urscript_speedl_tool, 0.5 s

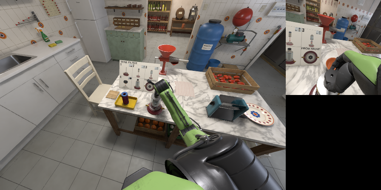R 113 546 530, -24 95 21, 65 -1 76, 35, tips 14 21 125, 24 72 126, 6 70 124, -10 43 56. Base. Camera 1567, 0 73 68, 100 0 0

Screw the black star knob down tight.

speedl(in_tool([0.004, -0.002, 0.001, -0.03, -1.09, -1.70]), a=5)
rq_move(140)
set_thumb([0.000, -0.011, 0.001])
set_index([0.000, 0.004, 0.000])
set_middle([0.001, 0.006, 0.002])
set_ring([0.000, -0.003, 0.010])
set_base([0.000, 0.000, 0.000])
